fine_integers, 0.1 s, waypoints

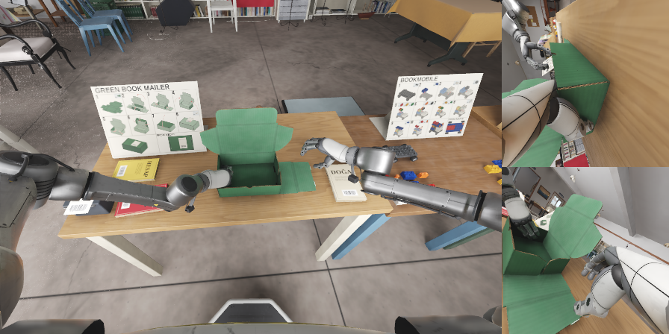R 652 -237 94, 31 37 -87, 61 63 48, 53, tips 13 16 134, 25 85 135, 6 86 135, -11 87 131. L 633 118 31, 81 13 -57, -11 99 8, 3, tips 17 -40 134, 23 -59 135, 6 -60 134, -11 -59 130. Base. Head 0 50. Camera 132 -2 679, 64 0 -77, -1 -100 0
65203,-23704,9426,10736,26893,7113,5312,1293,1629,13431,2455,8511,13526,604,8611,13538,-1134,8678,13096,63315,11816,3078,-726,21800,1462,341,1684,-3985,13357,2310,-5938,13452,634,-5956,13368,-1074,-5922,13005,0,0,0,-80,8780

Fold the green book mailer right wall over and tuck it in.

66265,-25528,7024,7745,27525,8575,5302,1279,1601,13434,2455,8609,13526,606,8610,13589,-1134,8661,13094,62595,11897,4963,-671,19864,1441,49,2178,-7557,11468,2106,-4007,12542,567,-5199,12981,-1164,-5637,12945,23,-80,0,-98,8772
